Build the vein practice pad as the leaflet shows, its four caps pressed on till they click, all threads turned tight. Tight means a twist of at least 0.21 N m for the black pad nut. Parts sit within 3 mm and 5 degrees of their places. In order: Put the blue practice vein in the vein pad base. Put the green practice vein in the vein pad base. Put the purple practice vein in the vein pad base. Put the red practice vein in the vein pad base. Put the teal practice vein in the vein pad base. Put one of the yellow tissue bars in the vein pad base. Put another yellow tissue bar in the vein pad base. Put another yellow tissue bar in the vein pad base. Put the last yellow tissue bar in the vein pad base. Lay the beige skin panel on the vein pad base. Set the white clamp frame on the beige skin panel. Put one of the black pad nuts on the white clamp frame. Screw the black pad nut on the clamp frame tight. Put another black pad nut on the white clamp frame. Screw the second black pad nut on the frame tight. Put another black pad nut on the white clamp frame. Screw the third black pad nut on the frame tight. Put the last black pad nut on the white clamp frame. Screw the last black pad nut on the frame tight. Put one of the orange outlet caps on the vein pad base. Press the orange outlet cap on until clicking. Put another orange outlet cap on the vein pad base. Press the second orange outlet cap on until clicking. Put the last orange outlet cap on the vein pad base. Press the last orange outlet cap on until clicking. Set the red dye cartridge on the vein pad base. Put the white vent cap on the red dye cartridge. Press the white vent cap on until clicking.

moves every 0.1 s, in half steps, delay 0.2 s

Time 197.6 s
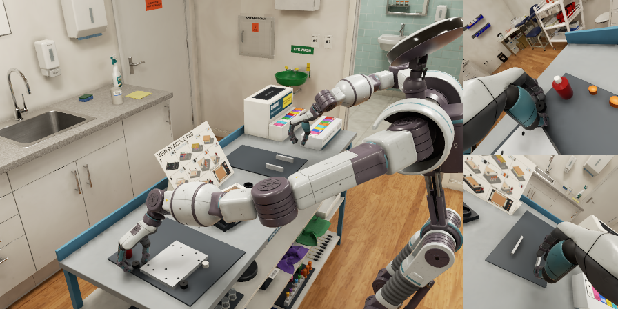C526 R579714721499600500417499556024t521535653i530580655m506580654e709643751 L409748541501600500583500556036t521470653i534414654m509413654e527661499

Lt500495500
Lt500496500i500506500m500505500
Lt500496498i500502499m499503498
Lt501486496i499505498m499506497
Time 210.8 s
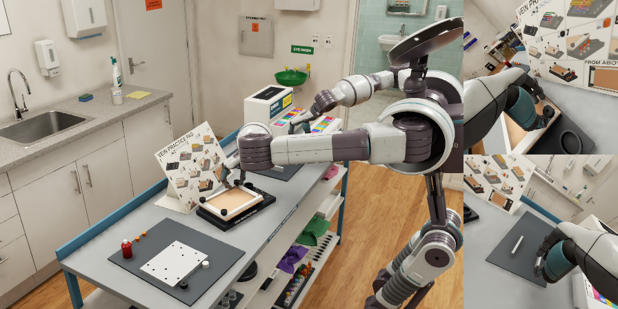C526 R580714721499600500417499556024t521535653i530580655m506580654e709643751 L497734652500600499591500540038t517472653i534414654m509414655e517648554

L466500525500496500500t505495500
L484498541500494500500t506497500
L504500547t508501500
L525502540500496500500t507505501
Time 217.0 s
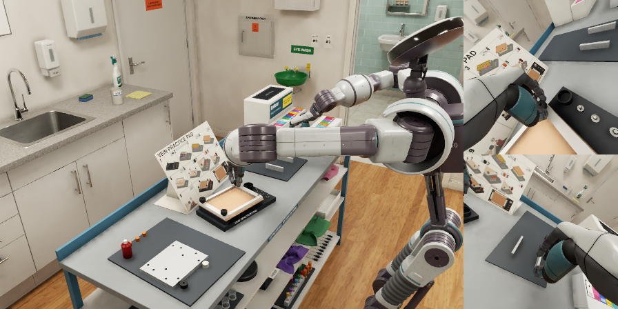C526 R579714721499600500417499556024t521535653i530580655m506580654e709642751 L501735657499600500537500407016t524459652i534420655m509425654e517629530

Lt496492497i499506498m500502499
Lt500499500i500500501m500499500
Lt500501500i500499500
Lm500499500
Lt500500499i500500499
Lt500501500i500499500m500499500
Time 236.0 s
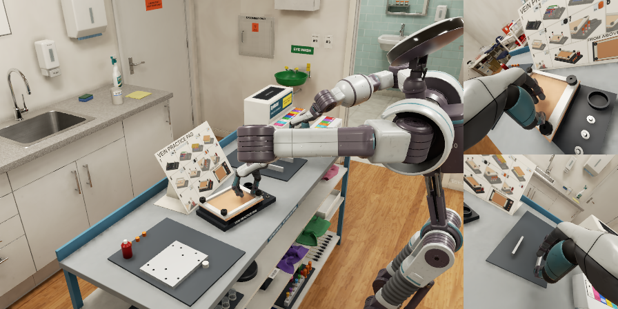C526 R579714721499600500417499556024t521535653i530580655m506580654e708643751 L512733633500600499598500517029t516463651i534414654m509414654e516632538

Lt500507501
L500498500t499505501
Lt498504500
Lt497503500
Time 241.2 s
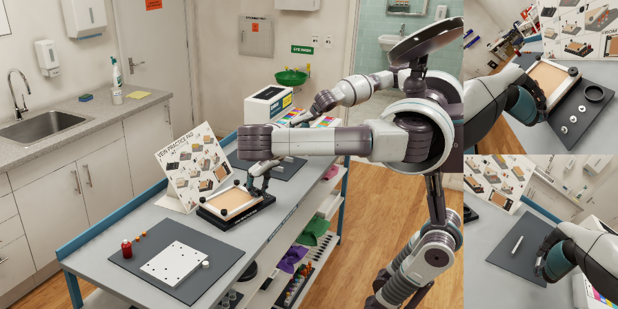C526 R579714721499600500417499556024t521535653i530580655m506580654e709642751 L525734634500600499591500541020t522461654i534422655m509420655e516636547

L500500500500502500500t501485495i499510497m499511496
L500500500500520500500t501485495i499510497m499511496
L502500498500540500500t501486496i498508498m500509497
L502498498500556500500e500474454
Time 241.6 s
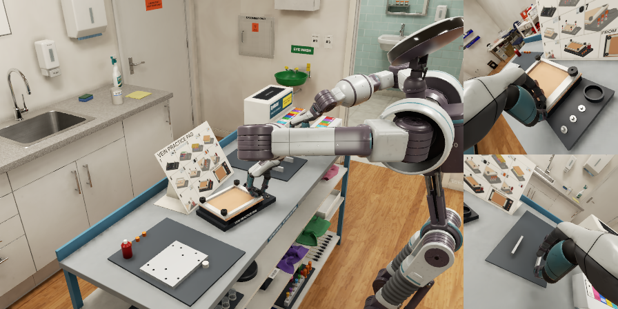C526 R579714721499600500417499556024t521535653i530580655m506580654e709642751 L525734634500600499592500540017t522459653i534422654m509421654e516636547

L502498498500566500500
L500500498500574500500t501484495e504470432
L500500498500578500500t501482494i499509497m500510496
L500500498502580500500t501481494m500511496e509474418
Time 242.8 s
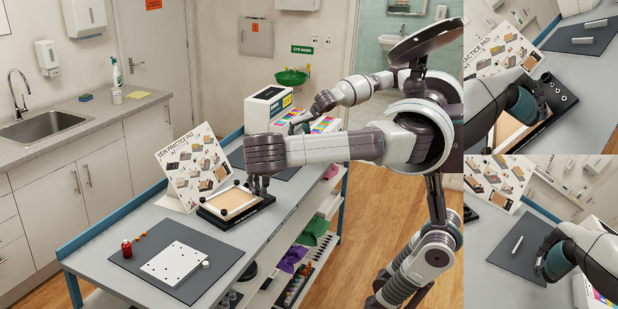C526 R580714721499600500417499556024t521535653i530580655m506580654e709643751 L525734633498600499550500413016t523459653i534423654m509422654e521627510

Lt497482494
L502498502500504500500
hold
L502500500
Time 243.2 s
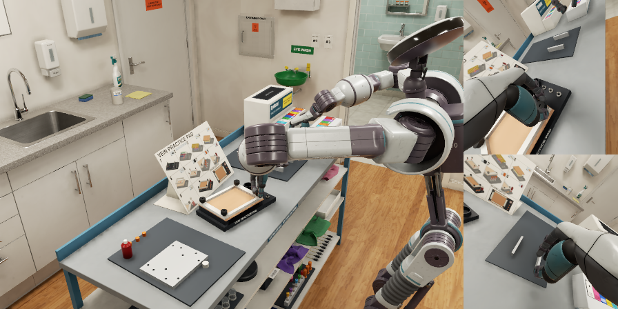C526 R579714721499600500417499556024t521535653i530580655m506580654e709643751 L524734633499600499519500402016t525459653i534423654m509424654e521621510

L502500500500506500500t495481494m500507497
L504500502500516500500
L504500502500526500500
L502500502500530500500t494482494e499434552
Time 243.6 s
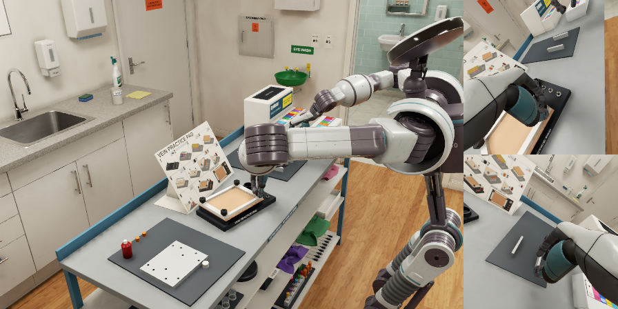C526 R579714721499600500417499556024t521535653i530580655m506580654e709642751 L524734633499600500518500402016t525459653i534423654m509424654e521621510

L502500502498530500500e499434554
L502500502498524500500
L502500502
hold
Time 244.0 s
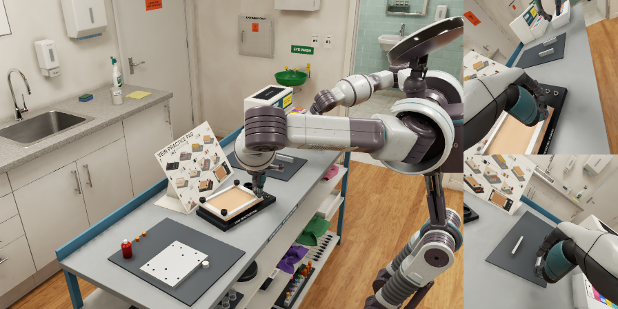C526 R579714721499600500417499556024t521535653i530580655m506580654e709642751 L524734633498600500500500400016t525459653i534423654m508423654e521610518

Lt492482493
hold
L502500502500504500500
L500500502500512500500
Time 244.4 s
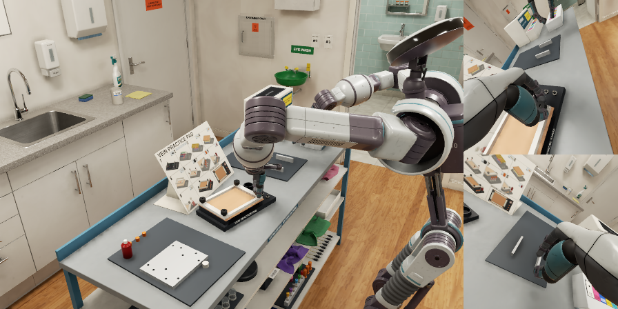C526 R579714721499600500417499556024t521535653i530580655m506580654e709643751 L524734633499600500495500400016t525459653i534423654m508424654e521607521

L500500502500522500500
L500500502500528500500t491481493
L500500500500528500500t491480493
L500500500500522500500
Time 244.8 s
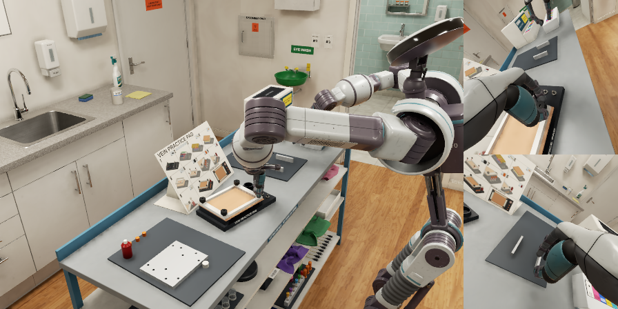C526 R580714721499600500417499556024t521535653i530580655m506580654e709643751 L524734633499600499488499401016t525460653i534423654m508424654e521609520

L500500502500514500500i498510497
Lt490481493
hold
hold
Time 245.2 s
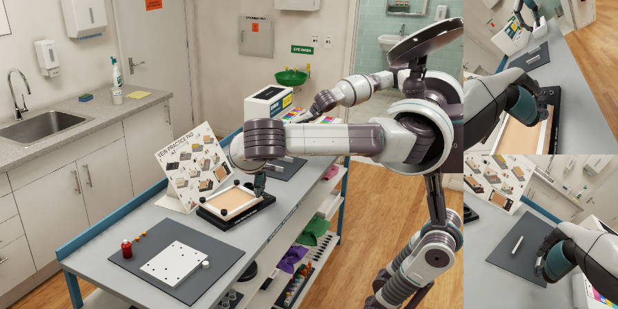C526 R579714721499600500417499556024t521535653i530580655m506580654e709643751 L524734633499600500475499403016t525459653i534422654m508424654e520619514

Lt495486496i499508498m500505498
Lt497495498i500503499m500502499
Lt500501500i500499500m500499500
hold
L502500500t499500500m500498500
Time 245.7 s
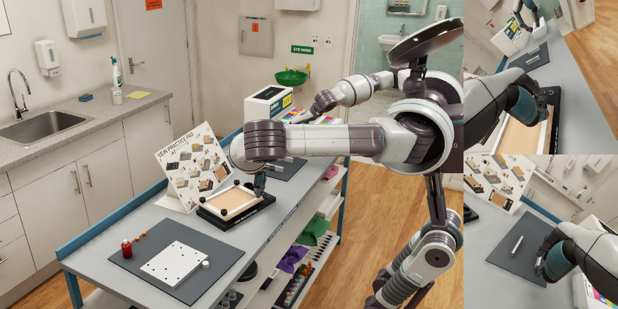C526 R579714721499600500417499556024t521535653i530580655m506580654e709643751 L524734633499600500474500403017t526460653i534422654m508424654e520620514

Lt499500500i500499500
Lt498502500i500497500m500497500
Lt497506500i500494500m501493500
Lt496508500m501492500
Lt497505500i500497500m501495500
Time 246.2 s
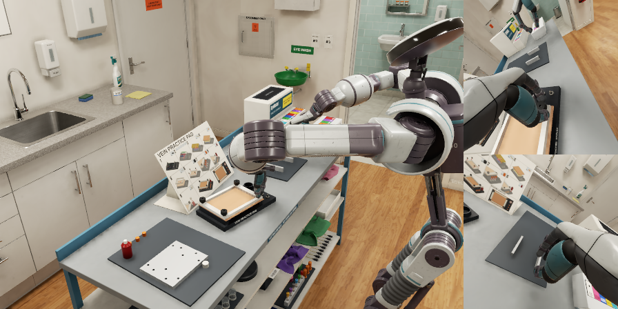C526 R580714721499600500417499556024t521535653i530580655m506580654e709643751 L524734633499600500473500404022t526462653i534420654m508421654e520620514

L500496500t498498500i500501500m500502500
L500482500t499494500i500504500e503502486
L496466498500498500500m500504500e506510472
L475460490502492500500t500496500i500504500m500504500e512524453
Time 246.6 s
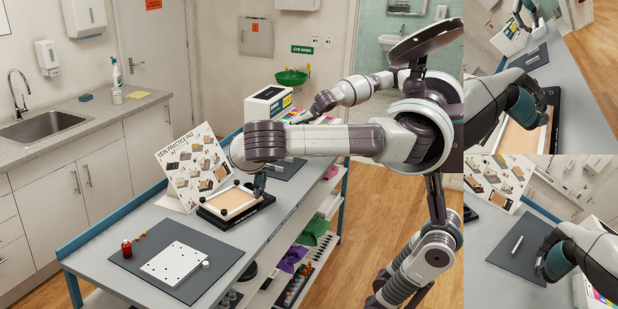C526 R579714721499600500417499556024t521535653i530580655m506580654e709643751 L524734633499600500473499404033t522468653i534415654m509415654e520620514

L450464478502488500500i500504500m500504500e515524445
L421472467502484500500t500498500i500501500m500501500e515518449
L405484460502484498500t500492498i499503499m500503499e512514459
L393490456502484498500t499500500i500499500m500499500
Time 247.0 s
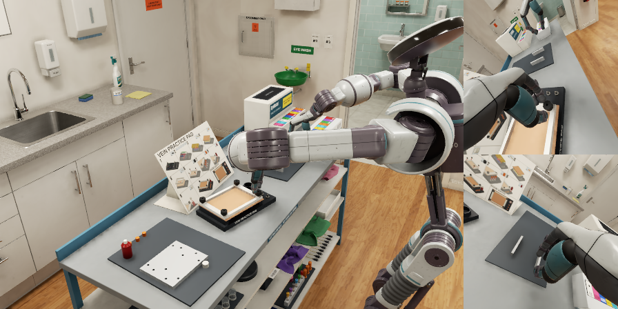C526 R580714721499600500417499556024t521535653i530580655m506580654e709642751 L519727632498600501478500403022t522463653i534420654m509420654e522623506

L391490458502484500500t500497499i500502500m500502500
L393494456500484500500t500504501i500499501m500500501e508512481
L396496455500484500500t500501500i500499500m500499500e508510483
L395494457502484502500t500503501i500500501m500500501e505510488
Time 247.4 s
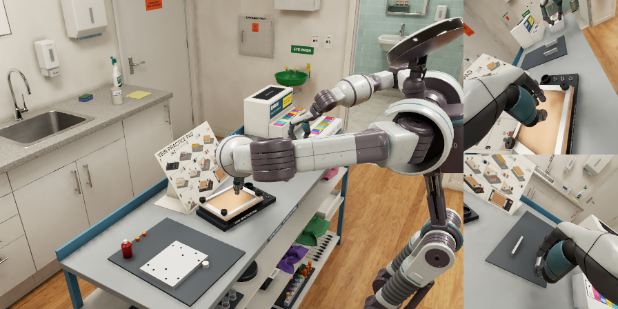C526 R579714721499600500417499556024t521535653i530580655m506580654e709643751 L499724623499600502488502401018t521459652i533421654m509421654e525627498

L393496456502484502500i500501500e503512492
L393496456500484502500i500501500m500501500
L393494456500482500500
L393496456500482500500
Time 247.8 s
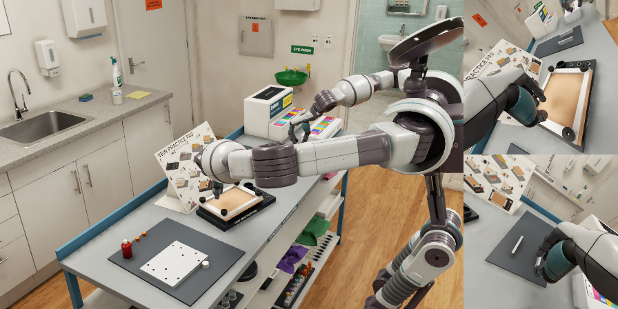C526 R580714721499600500417499556024t521535653i530580655m506580654e709643751 L478723615499600503499503400020t521462653i533421655m509421655e526629495

L393496456502484500500e495512514
L395500457502484502500e492510519
L395504457502484502500e490514525
L397516457500484502500e487524531
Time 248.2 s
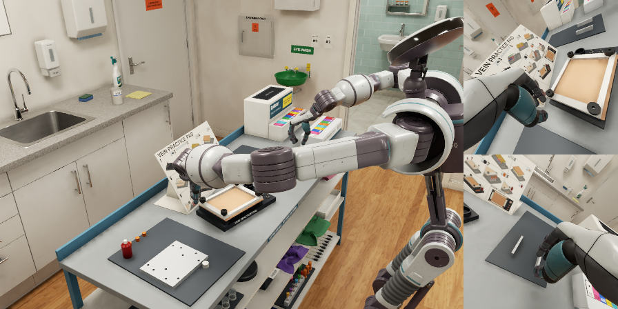C526 R580714721499600500417499556024t521535653i530580655m506580654e709643751 L457722606500600504511504401020t521462653i533422655m509422654e525633497

L397524457500484502500e485532539
L397530459500484502500e484536549
L397534459502484502500e483540559
L401540461500484502500
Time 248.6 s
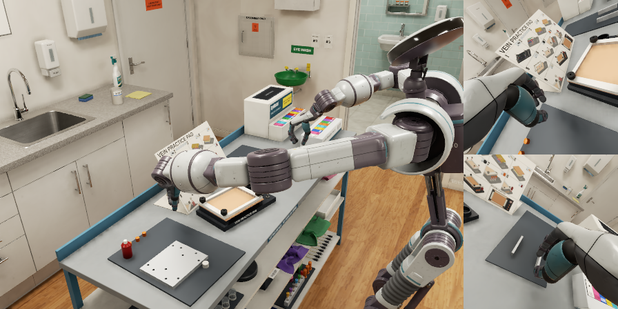C526 R580714721499600500417499556024t521535653i530580655m506580654e709643751 L436725597499600504522504403020t521462653i533422655m509422654e522637503

L407544462500482502500
L420548469500482502500
L438552474500484502500
L465552487500490502500
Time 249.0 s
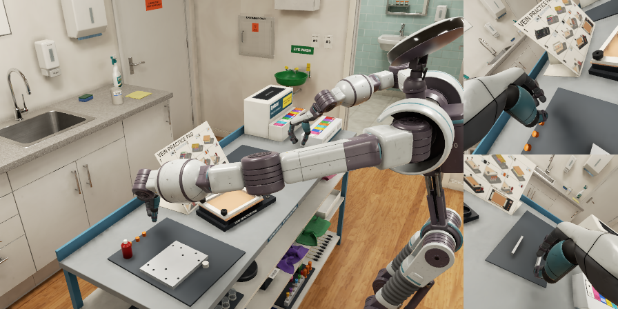C526 R579714721499600500417499556024t521535653i530580655m506580654e709643751 L416732589499600506533506406020t521462653i533422655m509422654e519647517

L486546495500494502500
L498528500
L500512500
hold
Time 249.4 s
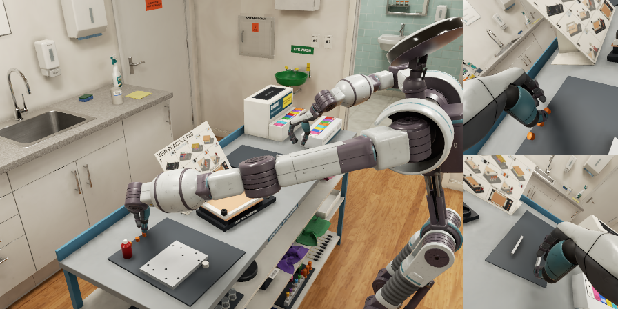C526 R579714721499600500417499556024t521535653i530580655m506580654e709643751 L407740586498600506540507408020t521462653i533422655m509422654e519657530

L500502500
hold
hold
hold
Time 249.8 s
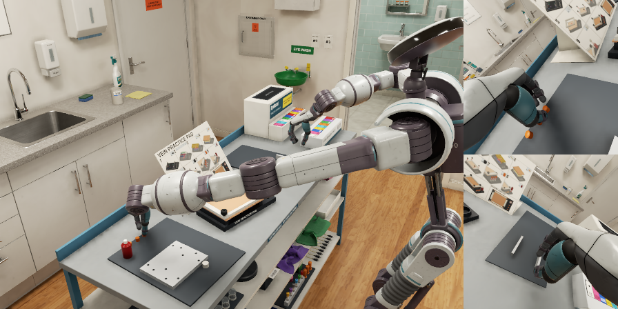C526 R580714721499600500417499556024t521535653i530580655m506580654e709643751 L407743585497600506540507409020t521462653i533422655m509422654e519658530

hold
L502508504
L501516506
L501520506
L498516502
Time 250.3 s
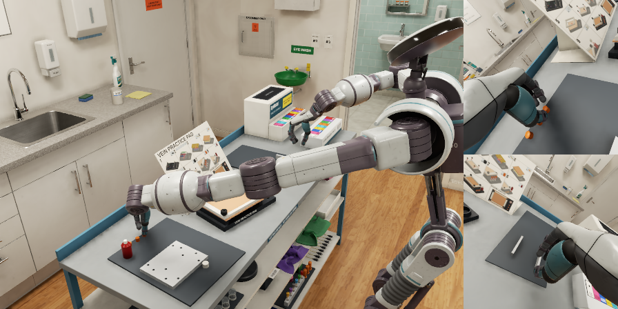C526 R580714721499600500417499556024t521535653i530580655m506580654e709643751 L407743586497600506540507409020t521462653i533422655m509422654e519658530

L498514500
L500516500e503520512
L502512500e504516504
Le502508500
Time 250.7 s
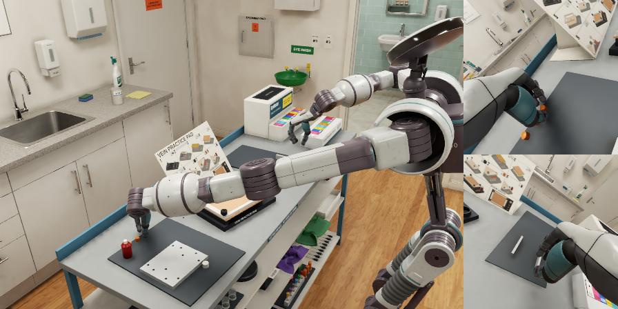C526 R579714721499600500417499556024t521535653i530580655m506580654e709643751 L407747586497600506540507409020t521462653i533422655m509422654e519661534

Lt500498500i500502500m500501500
L500502500t500495500i500505500m500505500
Lt500495500
Lt500495500i500505500m500505500
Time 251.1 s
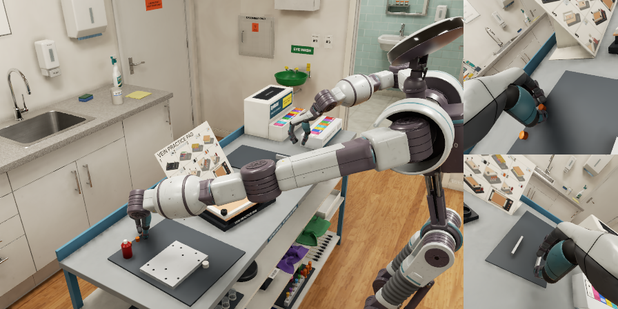C526 R580714721499600500417499556024t521535653i530580655m506580654e709643751 L407748586497600506540507409020t521462653i533422655m509422654e519663534

Lt500495500i500505500m500505500
Lt500495500i500505500m500505500
Lt500500499i500506500m500499500
Lt500495498i500501499m500501499
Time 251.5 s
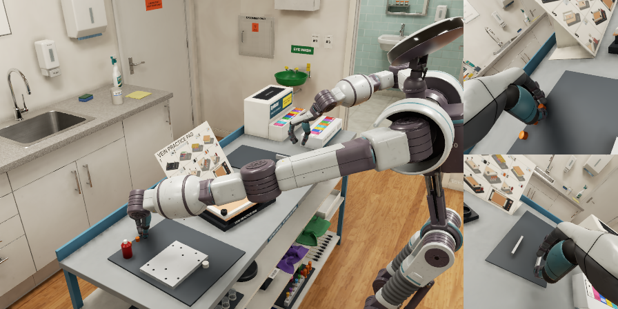C526 R580714721499600500417499556024t521535653i530580655m506580654e709643751 L407748586497600506540506409009t521457654i534428655m509428655e519663534

Lt501492497i499502498m500503498
Lt501491498
Lt501493498
hold
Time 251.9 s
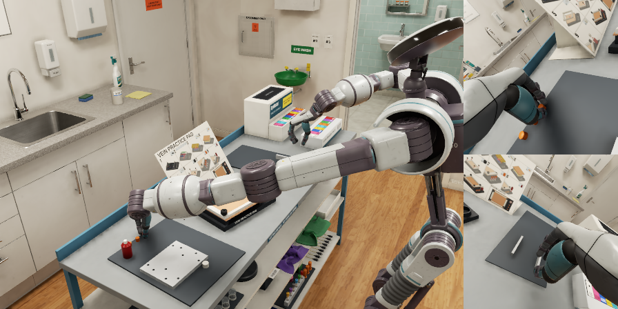C526 R580714721499600500417499556024t521535653i530580655m506580654e709643751 L407748587497600506540506409006t521456653i534430655m509428654e519663534

hold
L500484500i499504499m500504498
L500464500
L500440500500506500500
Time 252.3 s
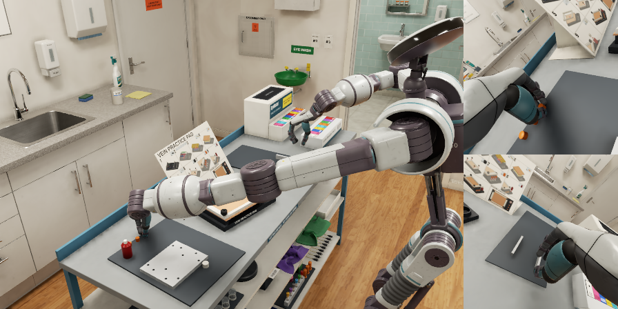C526 R579714721499600500417499556024t521535653i530580655m506580654e709643751 L407748586497600506540507409006t522455653i534429654m509428654e519663534

L508426505500512500500t500493498
L521416514500518498500
L536410523500518498500t500492498
L559422537500520498500m499504499e506442430
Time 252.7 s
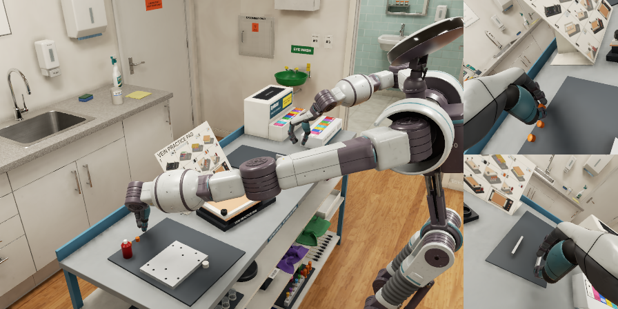C526 R579714721499600500417499556024t521535653i530580655m506580654e709643751 L408738587497600506537506407006t522456653i533430654m509429654e519657529

L580442547500520500500t500491498e509448424
L593466556502520500500e512464435
L597484559502520498500i499504499e513478449
L597496563502520498500m500505498e509486463
